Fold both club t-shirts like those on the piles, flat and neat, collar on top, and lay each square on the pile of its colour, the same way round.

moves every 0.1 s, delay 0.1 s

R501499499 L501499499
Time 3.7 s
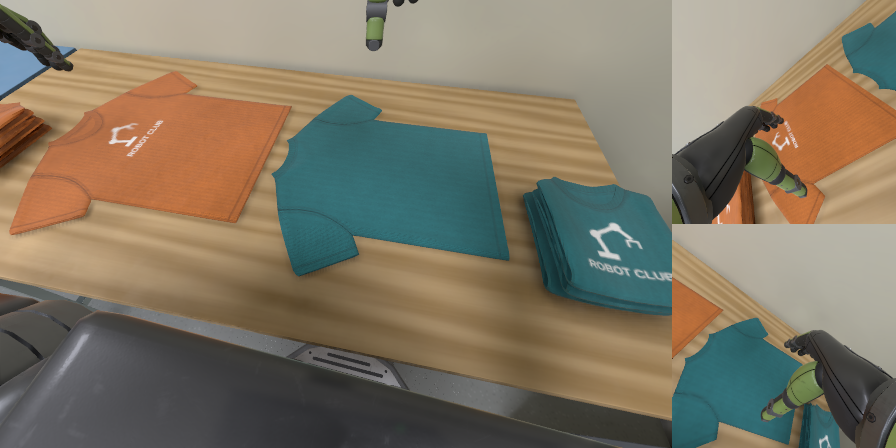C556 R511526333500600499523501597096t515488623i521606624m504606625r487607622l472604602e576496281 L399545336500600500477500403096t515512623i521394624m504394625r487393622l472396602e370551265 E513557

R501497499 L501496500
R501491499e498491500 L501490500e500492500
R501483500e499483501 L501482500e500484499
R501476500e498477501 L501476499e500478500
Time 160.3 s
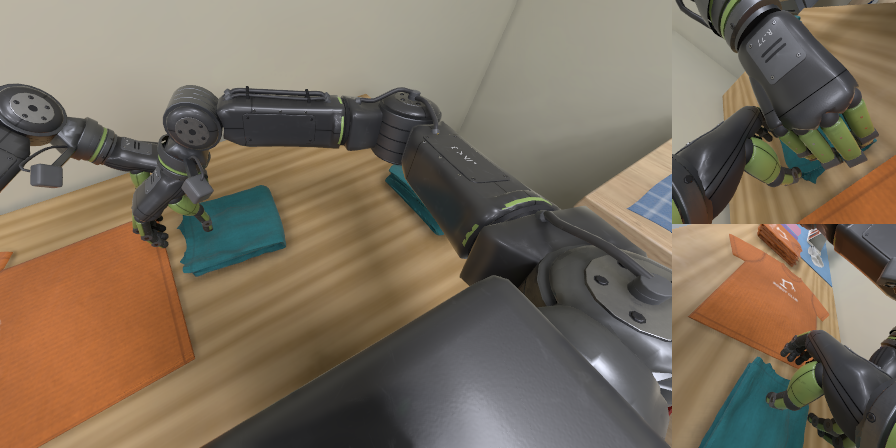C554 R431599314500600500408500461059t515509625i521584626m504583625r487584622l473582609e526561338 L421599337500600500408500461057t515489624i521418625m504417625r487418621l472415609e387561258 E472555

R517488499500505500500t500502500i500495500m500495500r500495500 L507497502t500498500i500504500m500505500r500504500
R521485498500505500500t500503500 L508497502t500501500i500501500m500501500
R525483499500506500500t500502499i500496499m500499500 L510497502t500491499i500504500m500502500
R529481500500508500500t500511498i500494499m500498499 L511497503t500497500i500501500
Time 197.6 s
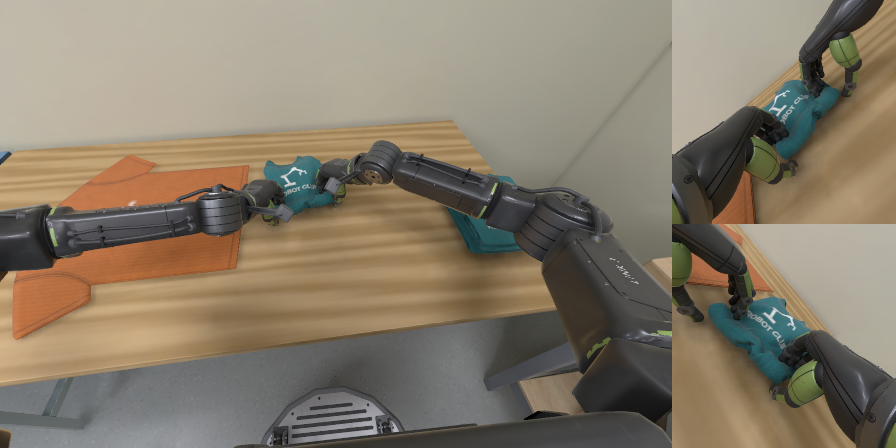C549 R493620376484598509438483577038t515520625i521573626m504573626r487572622l472575609e581574312 L461619362510596526490527404037t515479624i521427625m504427625r487427621l472424610e391559288 E495550

R498503501t500506499i500492499m500494499r500494500l500495500 L500501502t500496500i500505500m500505500r500504500l500504500
R498503501t500506500m500494500r500494500l500495500 L501501502t500497500i500505500m500505500r500504500
R499502501t500505500i500493500m500495500r500494500l500495500 L501500502t500497500i500505500r500504500l500504500
R500502501t500504500m500495500r500494500l500495500 L500500502t500497500i500505500m500505500r500504500l500505500
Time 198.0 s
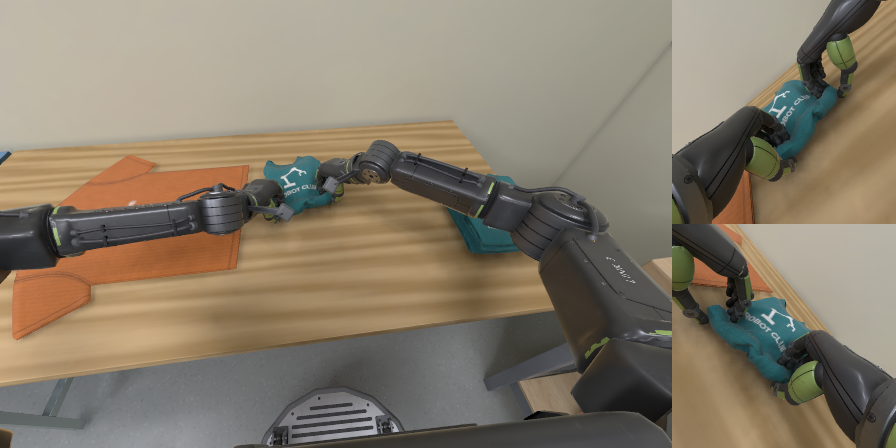C549 R492620377484598509438482577025t515526625i521565625m504566625r487565622l472569609e580575312 L462619363510596527491527404027t515474624i521432625m504433625r487432621l472428610e391560289 E495550

R500502501t500506500i500494500m500495500r500494500l500495500 L500500502t500497500i500505500m500505500r500504500l500505500
R499502501i500493499m500495500r500494499l500494500 Lt500496500i500506500m500505500r500504500l500506500
R499502501t500506499i500492499m500495500r500494499l500494500 L501500501i500506500m500505500r500504500l500506499
Rt500507499m500495500r500494500l500494500 L500500502t499496500i500506500m500505500r500504500l500507499
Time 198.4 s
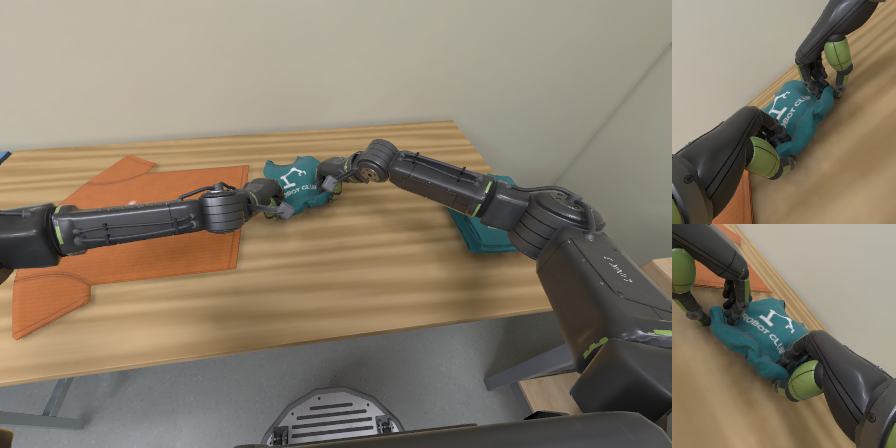C549 R491620378483598510438482577015t515530625i521559626m504561625r487557622l472563609e579575312 L462620364510596527491528404018t516471624i521438626m504438625r487437621l472435610e391560289 E495550

R500502500t500507499i500493499m500495500r500495500l500494500 L500499502t499496500i500507499m500505500r500504500l500506500
R499502501i499493499m500495500r500495500l500494500 L501499501t499496500i500507499m500505500r500504500l500505500
Rt500506500m500495500r500494500l500494500 L501499501t500495500i500507500m500506500r500504500l501505500
R500502500t500502500i499493499m500495500l501494500 L500499502t500494500i500506500m500506500r500504500l501505500
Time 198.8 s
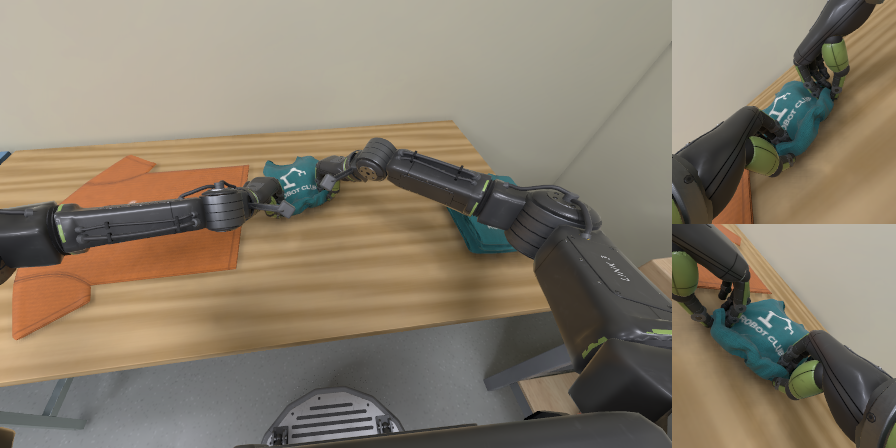C549 R491619378483598510438482577009t515532625i521555626m504556625r487551622l472555610e578574313 L462619365510596527491528404010t515468625i521443626m504443626r487442621l472442609e392560289 E495550

R500503500i500493499m500494500l501495500 Lt500493500i500508499m500507499r500505500l500505500
Ri500493498m500494499 Lt500492499i500508498m500507499r500505500l500505500
Rt500510498i500496499m500498499 Lt500496499m500507499r500505500l500505500
Rt501518495i499493497m500497498 Lt501488497i499508498m500504498r500507500
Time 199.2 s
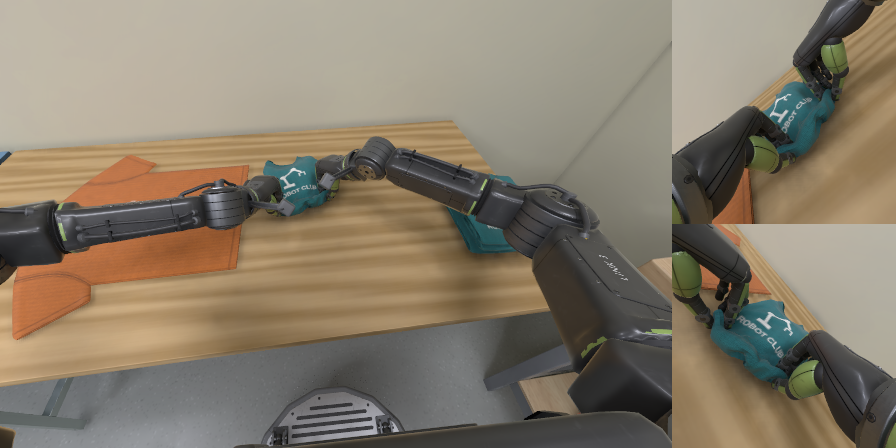C549 R490619379483598510438482577008t515529626i521551626m504553626r487547622l473550610e577574313 L462619366510596527491528404006t515467626i522447626m504447627r487447621l472448609e392559290 E495550

Rt502526492i499489496m501495497 Lt501479493i498511496m501506496
Rt502528490i498486494m501494497 Lt502471490i498515494m501507495
Lt502473490
hold
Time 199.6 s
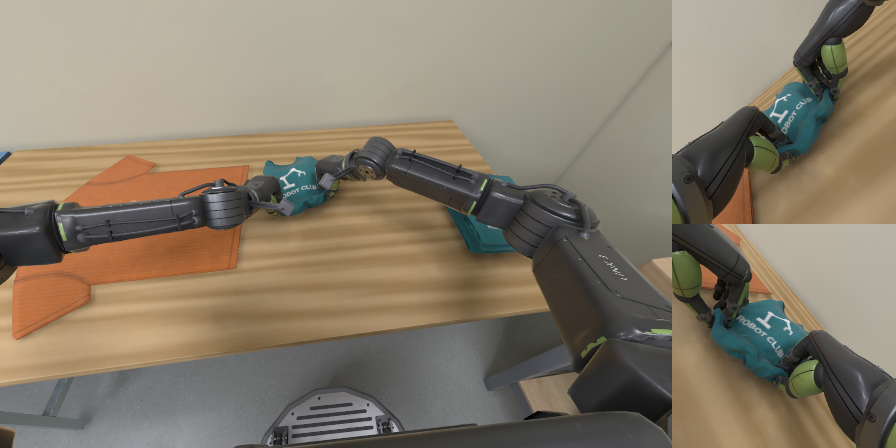C549 R490619379483598510438482577004t515534625i520552626m504553625r487547622l473549610e577574313 L462619366510596527491528404003t515466626i521448626m504448626r487453621l472451609e392559290 E495550

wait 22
R501501499 L500499499500499500500
R502499499500500501500e502497501 L500498499
R502495500501499502500 L500494500500497500500e501494502
R502490500502498502500 L500490501500496499500
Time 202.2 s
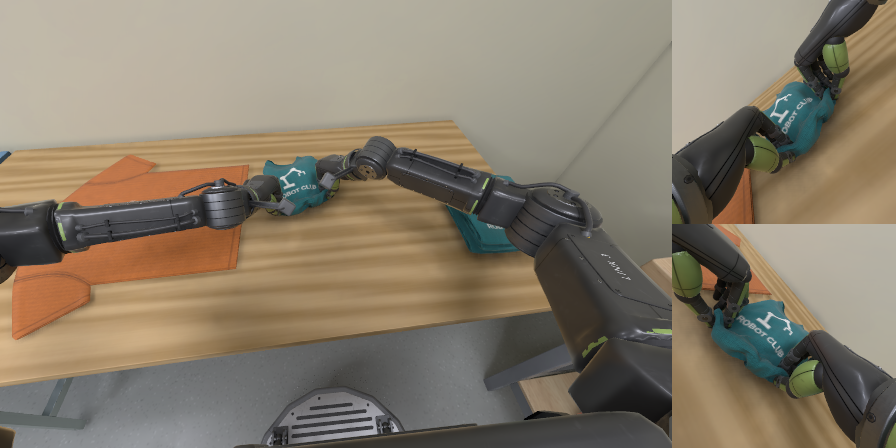C549 R491619379483598510438481576003t514534625i518552626m504553625r487547622l473549610e578573313 L462618366510596527492528404003t515466626i521448626m504448626r487453621l472451609e392559290 E495550

R502484500502497503500 L500485501500495499500
R502480499503497505500 L499482501500494499500
R502475500503498506500 L499477502500494498500
R503474500501500506500 L499475503500494497500
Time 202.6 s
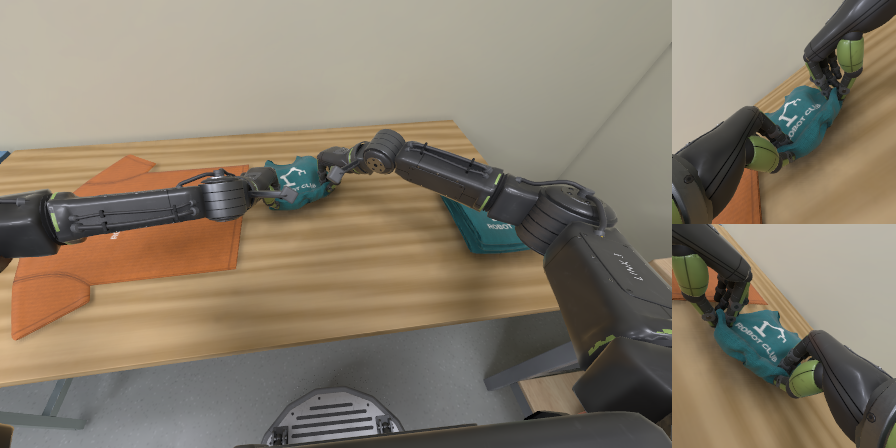C549 R491612379477596513437475573003t514535625i518552626m504553625r487547622l473549610e581572312 L461612366509596528500528404003t515466626i521448626m504448626r487453621l472451609e393556290 E495550

R503473501499503506500 L498473504500496495500
R503473501497506506500 L498473503501498494500e496488497
R502472502497507505500 L498471504501498493500
R502471501497507505500 L498472504501499493500
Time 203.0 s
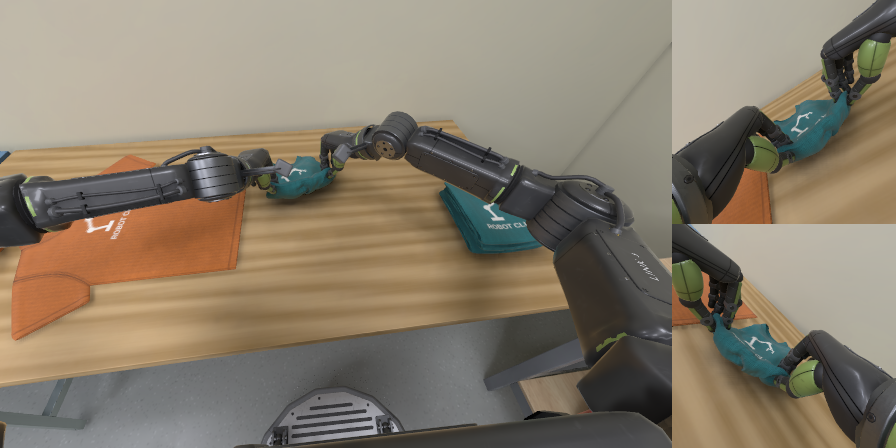C549 R492601380469594512443472577003t514535625i518552626m504553625r487547622l473549610e584569311 L461601368515594529508528404003t515466625i521448626m504448626r487453621l472451609e391552289 E495550

R503473501496507506500 L497472504501499494500
R503472501496507506500 L498471503501499494500
R503472500497507505500 L499471502500499494500
R502472499497507504500e500486502 L499472502499499495500e500487497
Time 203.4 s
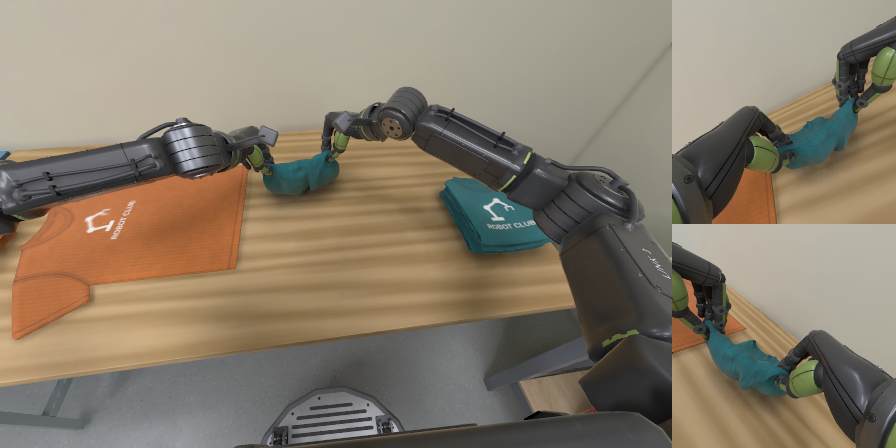C549 R493589380463592510454472584003t513535625i518552626m504553625r487547622l473549610e585566312 L460589370524592530512528405003t515466625i521448626m504448626r487453621l472451609e389548287 E495550

R502472499496507502500 L499472502498499496500e502483500
R502471499496507501500 L500471502498499497500
R501472498497507501500 L500472502497499498500
R501471498497507501500 L500471501497498498500
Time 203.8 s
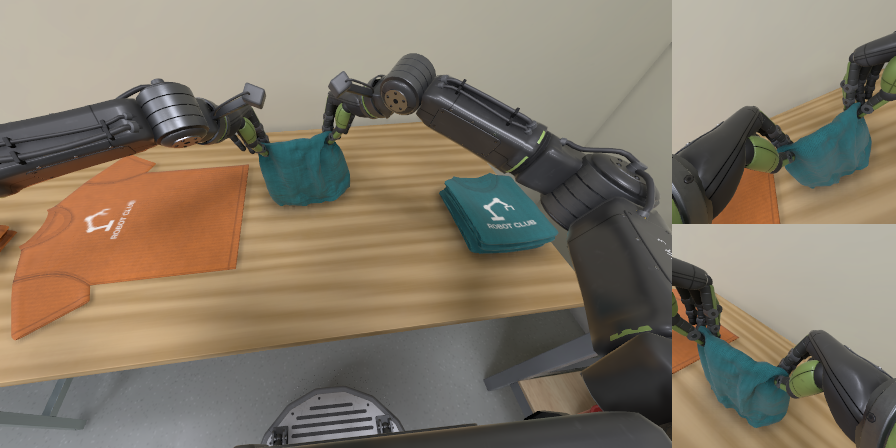C549 R493577380461592509464476590003t513535625i518552626m504553625r487547622l473549610e584560313 L460577371529591528515525404003t515466625i521448626m504448626r487453621l472451609e389542286 E495550

R501471497497507501500 L500472501498498498500
R501472497497507501500 L499473501498499498500
R501474497497506501500 L499476500497499498500
R501477498497505501500 L500478500498499498500
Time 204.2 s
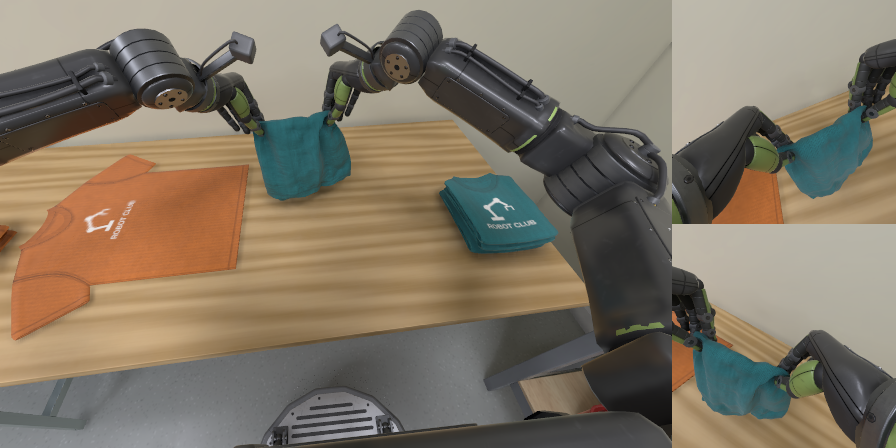C549 R494565380461591509474479594003t513535625i518552626m504553625r487547622l473549610e582554314 L460565372531592525518520404003t515466625i521448626m504448626r487453621l472451609e390537287 E495550

R501482497498504501500 L501482500499500498500
R501486497498504501500 L501486500499500499500
R501491498 L500490499
R500493499 L500494499
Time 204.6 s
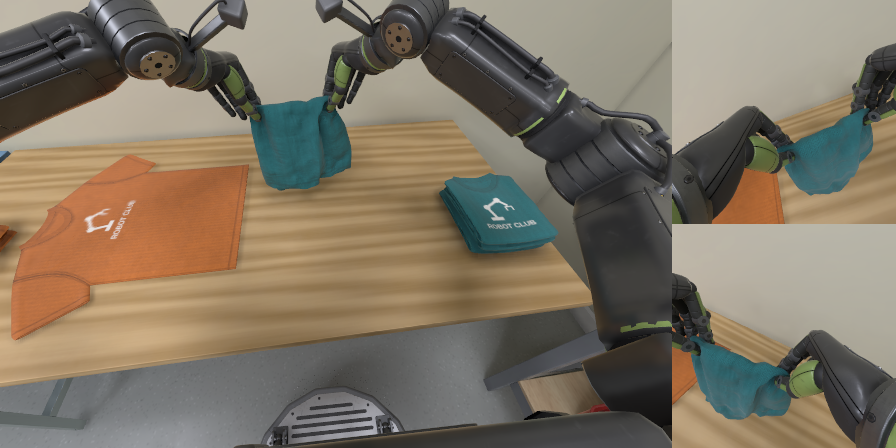C549 R494559379460591508480482596003t512535625i518552626m504553625r487547622l473549610e581549315 L460559372533591523519518403003t515466625i521448626m504448626r487453621l472451609e391534287 E495550

L500497499500499499500
L500498499
R501499499500501500500 L500499499500500500500
hold
